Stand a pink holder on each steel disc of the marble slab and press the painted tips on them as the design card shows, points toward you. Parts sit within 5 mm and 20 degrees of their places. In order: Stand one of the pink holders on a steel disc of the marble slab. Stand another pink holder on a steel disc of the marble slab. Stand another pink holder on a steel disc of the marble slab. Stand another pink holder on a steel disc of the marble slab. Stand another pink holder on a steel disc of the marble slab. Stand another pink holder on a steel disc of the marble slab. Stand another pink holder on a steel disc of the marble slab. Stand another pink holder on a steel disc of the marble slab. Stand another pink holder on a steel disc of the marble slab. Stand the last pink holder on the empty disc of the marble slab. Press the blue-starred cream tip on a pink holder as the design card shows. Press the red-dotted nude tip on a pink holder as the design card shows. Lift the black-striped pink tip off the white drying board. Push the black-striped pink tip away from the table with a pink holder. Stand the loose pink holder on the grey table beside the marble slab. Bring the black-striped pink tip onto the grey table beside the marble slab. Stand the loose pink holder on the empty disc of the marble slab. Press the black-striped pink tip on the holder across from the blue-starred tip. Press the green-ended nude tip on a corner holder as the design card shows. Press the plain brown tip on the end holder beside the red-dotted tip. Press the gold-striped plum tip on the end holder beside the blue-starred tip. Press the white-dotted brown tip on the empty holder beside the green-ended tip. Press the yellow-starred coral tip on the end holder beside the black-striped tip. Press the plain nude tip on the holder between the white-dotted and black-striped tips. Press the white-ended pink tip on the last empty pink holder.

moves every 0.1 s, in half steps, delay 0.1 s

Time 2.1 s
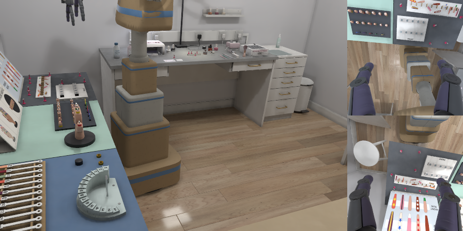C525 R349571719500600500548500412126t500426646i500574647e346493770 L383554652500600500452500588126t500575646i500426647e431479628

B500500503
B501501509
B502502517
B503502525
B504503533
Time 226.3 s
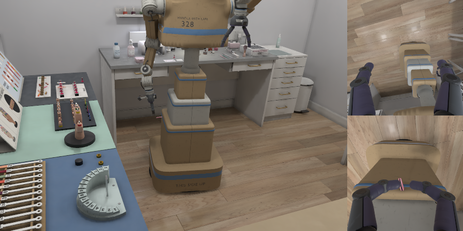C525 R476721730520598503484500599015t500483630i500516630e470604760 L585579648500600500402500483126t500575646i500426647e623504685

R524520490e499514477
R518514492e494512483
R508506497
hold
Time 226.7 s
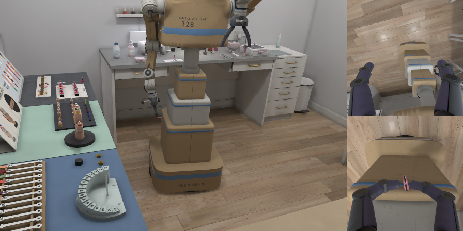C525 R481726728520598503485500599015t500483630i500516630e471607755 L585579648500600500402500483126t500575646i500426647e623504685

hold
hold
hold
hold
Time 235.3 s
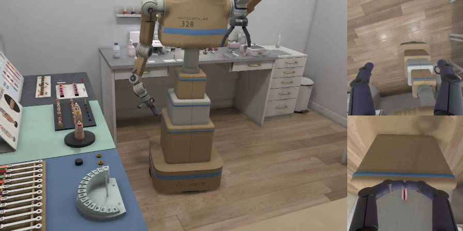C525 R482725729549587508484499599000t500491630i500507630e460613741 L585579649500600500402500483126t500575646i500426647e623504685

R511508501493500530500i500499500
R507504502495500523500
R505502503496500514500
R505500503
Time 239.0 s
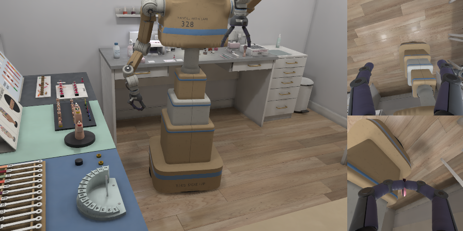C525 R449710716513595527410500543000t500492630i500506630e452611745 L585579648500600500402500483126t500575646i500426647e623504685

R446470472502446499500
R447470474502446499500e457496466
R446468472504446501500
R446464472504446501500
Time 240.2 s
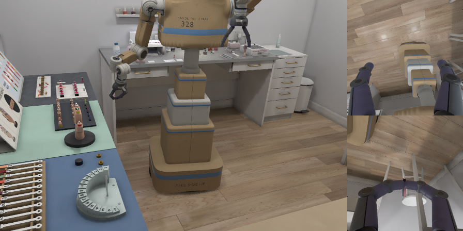C525 R416683698474592530424500435000t500492630i500506630e451614730 L585579648500600500402501483126t500575646i500426647e623504685

R471426482510462509500e530504501
R471426482508462512500e515502508
R471428482506462513500e502498512
R473428482506462511500e495496516
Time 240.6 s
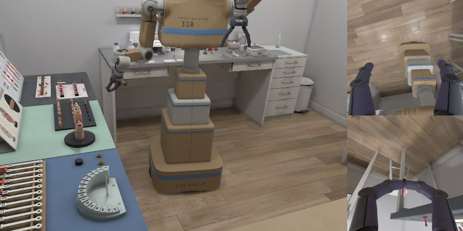C525 R409668694460588526445500417000t500492630i500506630e459616729 L584579648501600500402501483126t500575646i500426647e623504685

R470428480505462509500e489496518
R468432479503460508500e490496514
R463436479500460506500
R456442475498460501500
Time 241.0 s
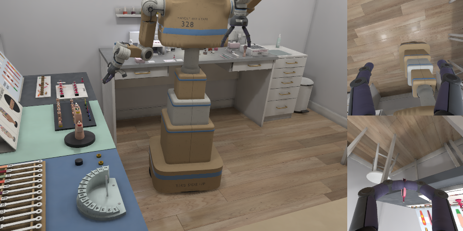C525 R402653689449584515471500404000t500492630i500506630e458615732 L584579648500600500402501483126t500575646i500426647e623504685

R448446471499458496500
R443452469499458492500
R439460470501458489500
R437468470503460484500
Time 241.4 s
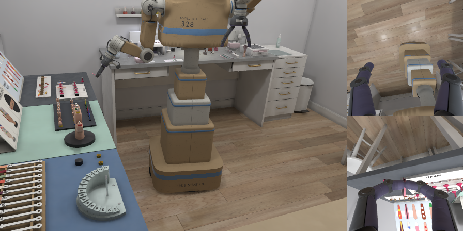C525 R391642682449586499502500400000t500492630i500506630e461616722 L585579648500600500402500483126t500575646i500426647e623504685

R434472467506462479500
R432478466507466470500
R432486468511472463500
R440500472517484456500
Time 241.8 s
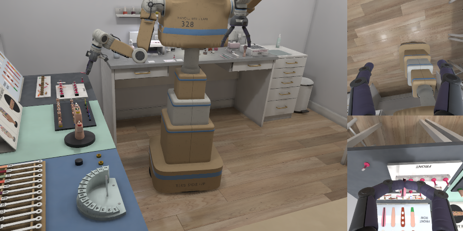C525 R377638674466594489530499404000t500492630i500506630e451611696 L585579648500600500402500483126t500575646i500426647e623504685

R448514477519494456500
R471524489513500470500
R491526499506500487500
R503520501
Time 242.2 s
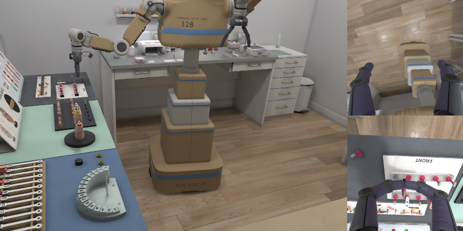C525 R367641670496600498537500407000t500492630i500506630e427599693 L584578648501600500402500483126t500575646i500426647e623504685

R503514501
hold
hold
R503498501
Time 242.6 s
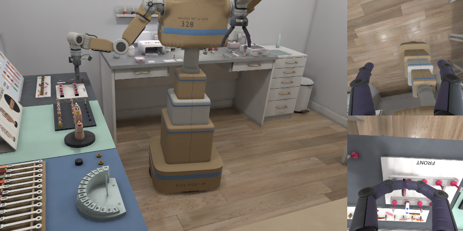C525 R367645670497600499537500407000t500492630i500506630e427600695 L585579648500600500402500483126t500575646i500426647e623504685

hold
hold
hold
hold
R503494503
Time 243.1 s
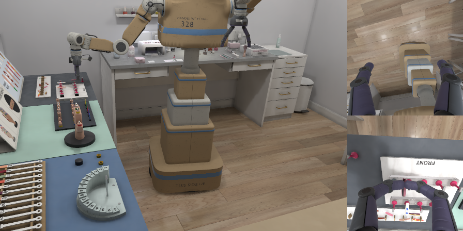C525 R367645670497600499537500407000t500492630i500506630e427600695 L584579648500600500402500483126t500575646i500426647e623504685

hold
hold
hold
R494490513497500505500
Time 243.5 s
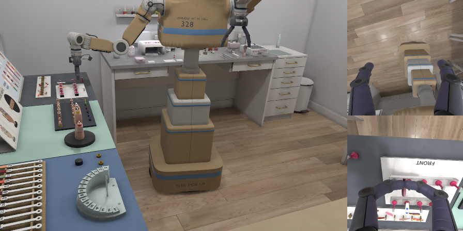C525 R367645670497600499537500407000t500492630i500506630e427600695 L584579648500600500402500483126t500575646i500426647e623504685

R486484526495500510500
R477486537495500510500
R469492546
R466498549499500504500
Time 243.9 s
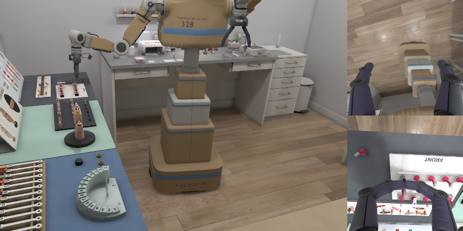C525 R363643675491600496537500407000t500492630i500506630e428601696 L585579648500600500402500483126t500575646i500426647e623504685

R467500551
R465498552499500503500
R466498549499500503500
R466502549499502504500
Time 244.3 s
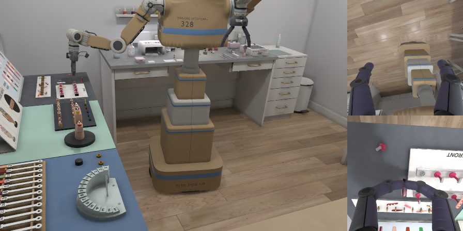C525 R355644686490599495537499407000t500492630i500506630e423600702 L584579648500600500402500483126t500575646i500426647e623504685

R469512546499502504500
R478528535
R488544521
R497550509
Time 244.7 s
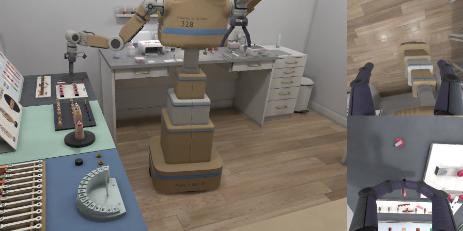C525 R349649694488599495536499407000t500492630i500506630e419598709 L584579648500600500402500483126t500575646i500426647e623504685

R502544506
R503534503
R503522501
R501510502
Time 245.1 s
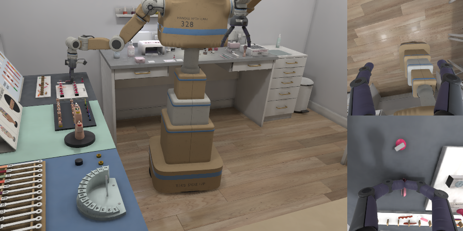C525 R349658695488599495536500407000t500492630i500506630e419599714 L584579648500600500402500483126t500575646i500426647e623504685

R501504502
R503500501
R503498501
Rt500499500i500501500
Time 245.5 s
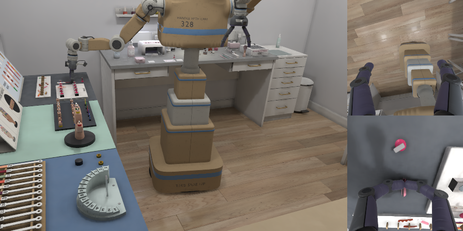C525 R349660695488599495536500407000t500492630i500506630e419599715 L584579648500600500402500483126t500575646i500426647e623504685

Rt500495500i500506500
Rt500492501i500510500
Rt500492501
Rt500494500
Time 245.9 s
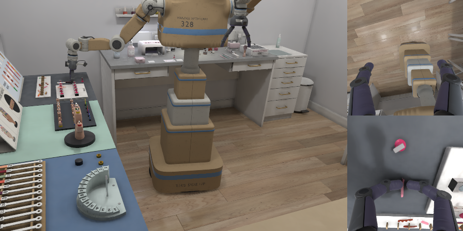C525 R349660695488599495536500407009t500486630i500512630e419599715 L584579648500600500402500483126t500575646i500426647e623504685

Rt500498500
hold
Rt500501500
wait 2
R501492502
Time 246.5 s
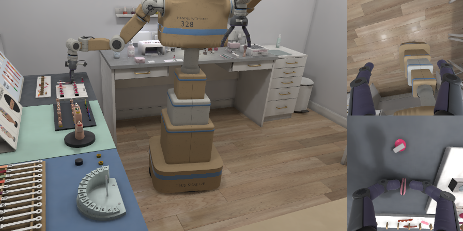C525 R349660695488599495536500407016t500483630i500516630e419599715 L584579648500600500402500483126t500575646i500426647e623504685

R501484502
R501472502
R503466503
R503476503
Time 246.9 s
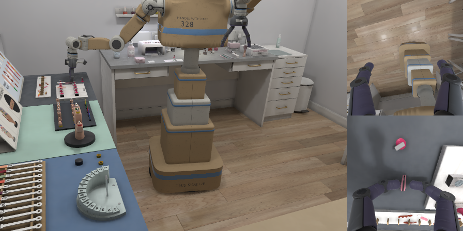C525 R349656695487599495536500407016t500483630i500516630e419599714 L584579648500600500402501483126t500575646i500426647e623504685

hold
hold
R501496502
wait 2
R503492501 L501494504
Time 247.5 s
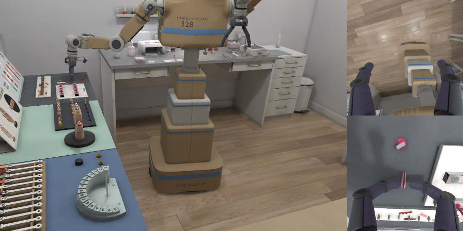C525 R349654695488599495536500407016t500483630i500516630e419599713 L584579648500600500402500483126t500575646i500426647e623504685

R503482501e497482503 L501482504e496484499
R501466502e495464504 L501466504e496468499
R501452502e496454501 L503452503e494456500
R503442501e497454497 L503444503e492452503
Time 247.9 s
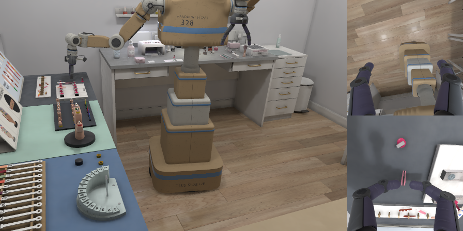C525 R349651695487599495536500407016t500483630i500516630e419595713 L584575648500600500402500483126t500575646i500426647e623500686

R503444501e497454499 L501446502e492452503
R503452503e498456501 L501454502e494458500
R501456504e497456503 L501458504e495460497
R501454502e497456503 L501458504e496458499
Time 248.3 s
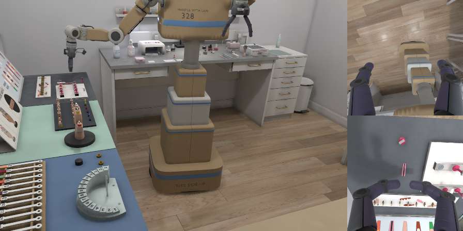C525 R349640694487599495536500407016t500483630i500516630e418586713 L584564648500600500402500483126t500575646i500426647e622490686

R503456501e497456503 L501458504e496458499
R503458503e499458504 L503460503e497462497
R503466503e499456509 L503468503e498466494
R503482501e496472508 L501482504e499480496
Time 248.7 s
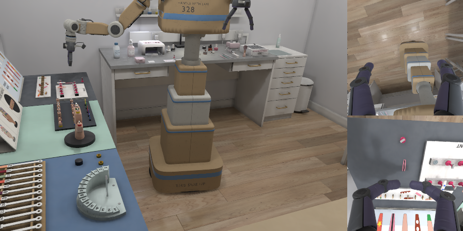C525 R349631695487599495536500407016t500483630i500516630e418577713 L584556648501600500402501483126t500575646i500426647e622482686

hold
R501496504
L503496501
hold
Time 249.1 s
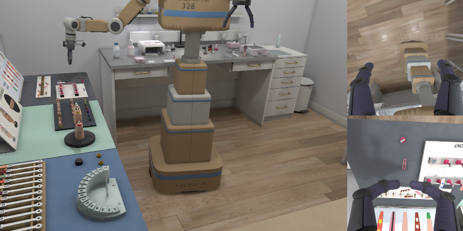C525 R349630695488599495536500407016t500483630i500516630e418573714 L584554649500600500402500483126t500575646i500426647e622479686

hold
Re507504496
Re516512490
Re520514489
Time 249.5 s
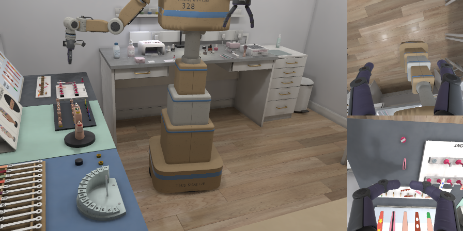C525 R349629695488599495536500407016t500483630i500516630e418574714 L584554648500600500402500483126t500575646i500426647e622479686

hold
Re514508491
R501496502
Re509506490
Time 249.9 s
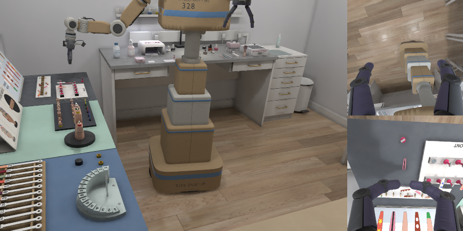C525 R349629695488599495536499407016t500483630i500516630e422576711 L584554648501600500402501483126t500575646i500426647e622479686

hold
Re501498491
R501496502501500502500
Re493492485
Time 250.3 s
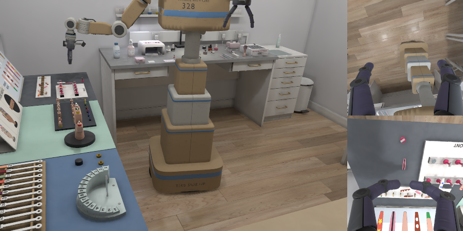C525 R349629695488599495536499407016t500483630i500516630e423577710 L584554648500600500402501483126t500575646i500426647e622479686

Re487488481
R514496504502502499500
R544496511501508497500
R578498518501516497500
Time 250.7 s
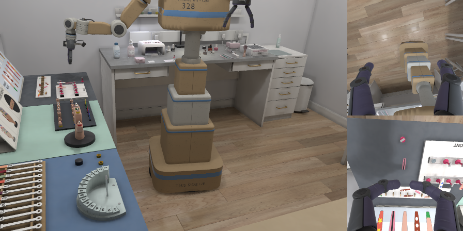C525 R350629695487599495536500407016t500483630i500516630e422576708 L584554648500600500402501483126t500575646i500426647e622479686

R607498523503524495500
R625500527502528493500e564536584
R632502529499528492500e562524595
R637502530499530492500e565514598
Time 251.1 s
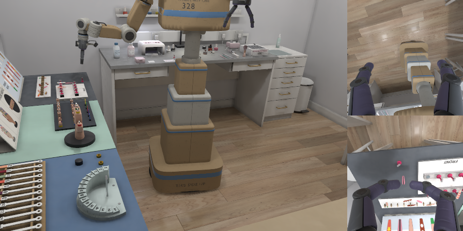C525 R370629699488599498521500402016t500483630i500516630e436585721 L585554648500600500402500483126t500575646i500426647e622479686

R637502530501530489500e564506597
R634500529501530489500
R637500530499530490500
R637500530499530492500
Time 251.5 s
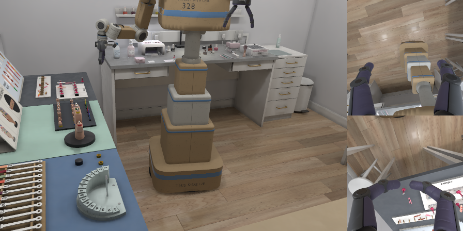C525 R399630704493600500500500400016t500483630i500516630e450586742 L584554648500600500402501483126t500575646i500426647e622479686

R632500529499530492500e570472576
R616500526497526492500e558466565
R596500521497520492500e549470551
R566498514498514494500e529476535
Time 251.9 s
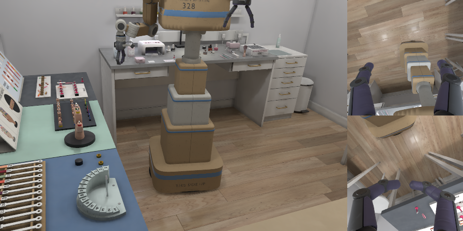C525 R426631709497600500479499402016t500483630i500516630e465581759 L585554648500600500402500483126t500575646i500426647e622479686

R532498508
R509498503499502498500
hold
R499498503
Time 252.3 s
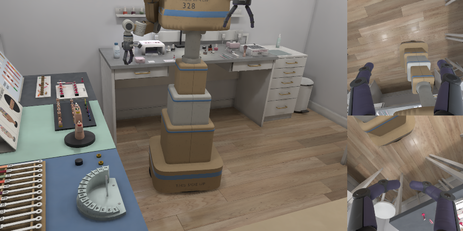C525 R435631711499600499473499404016t500483630i500516630e469577763 L585554648500600500402500483126t500575646i500426647e622479686

hold
hold
hold
hold
R499500503
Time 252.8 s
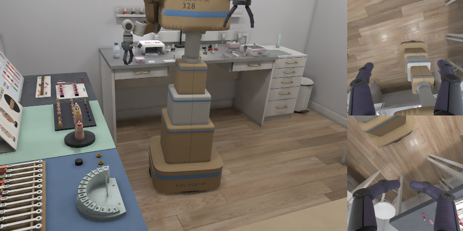C525 R435631711500600499473499404016t500483630i500516630e469577763 L585554648500600500402500483126t500575646i500426647e622479686

hold
hold
R499498503
hold
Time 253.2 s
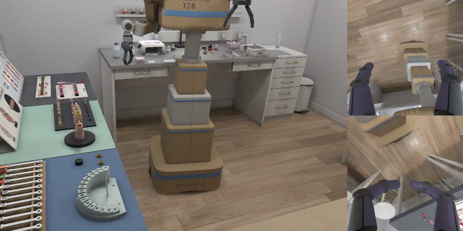C525 R435631711500600499473499404016t500483630i500516630e469577763 L585554648500600500402500483126t500575646i500426647e622479686

hold
Re473496509
Re444488517
Re431484515
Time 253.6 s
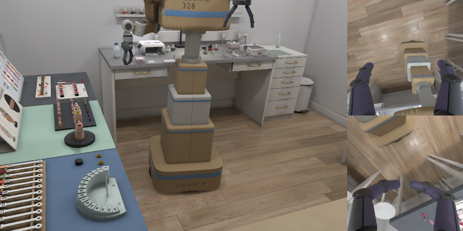C525 R435631711499600499473499404016t500483630i500516630e467577764 L585554648500600500402500483126t500575646i500426647e622479686

Re427482510
Re432484504
hold
hold
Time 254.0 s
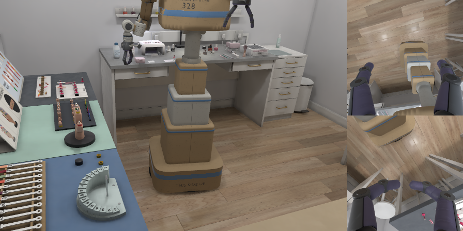C525 R434631711499600499473499404016t500483630i500516630e453574766 L584554648500600500402500483126t500575646i500426647e622479686

hold
hold
R499498496501496502500
R496498487499486504500e476498491
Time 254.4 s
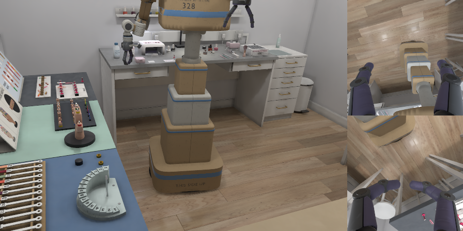C525 R435631711499600499473499404016t500483630i500516630e452573766 L585554648500600500402500483126t500575646i500426647e622479686

R490498472499474509500e464500487
R487496456496462514500e455500479
R488496441494450519500e444500472
R493494429493440523500e435496465
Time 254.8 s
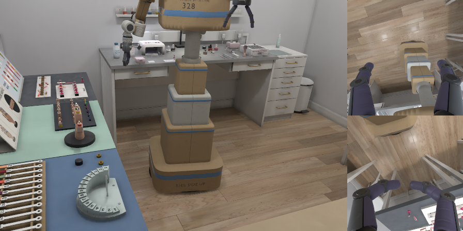C525 R432631703492600497495497400016t500483630i500516630e445573763 L584554648500600500402500483126t500575646i500426647e622479686

R499490416492428526500e427492457
R510488412489418529500e421484448
R524488414486412528500e421478442
R541490421488406527500e421470436
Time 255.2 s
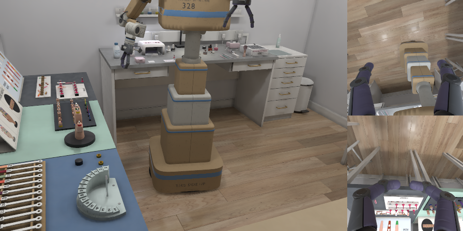C525 R432630685476596483549496413016t500483630i500516630e428571754 L584553648500600500402500483126t500575646i500426647e622479686

R557494437489400525500e421460429
R567500461492396522500e424450424
R570506493498400518500e429442427
R565514529504398513500e435426421
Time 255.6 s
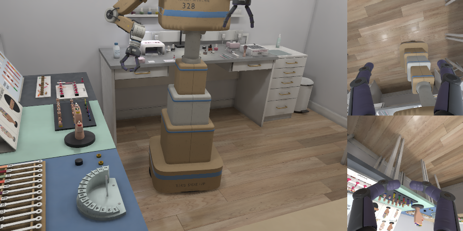C525 R442630671480590461594507468016t500483630i500516630e411562739 L584554648501600500402501483126t500575646i500426647e622479686

R547520564512404511500e441416419
R522522590520412508500e450408420
R495520609528422508500e462406420
R471514620532432508500e471406425
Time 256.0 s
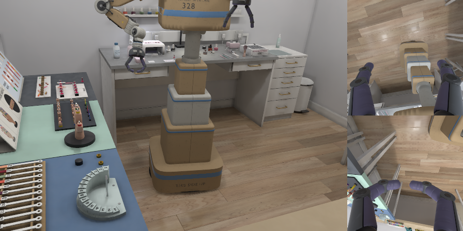C525 R449635684499593463593515534016t500483630i500516630e399547724 L584554648500600500402500483126t500575646i500426647e622479686

R452504620534444507500e482412434
R441494613534454507500e490420444
R440484598532466508500
R445480582528474508500
